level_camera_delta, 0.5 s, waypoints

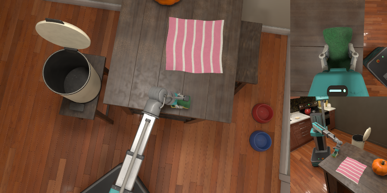R 179 1187 169, 65 76 -6, -9 -1 -100, 42. Camera 1203, 0 99 16, 100 0 0

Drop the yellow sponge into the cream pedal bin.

R502449500500500500499
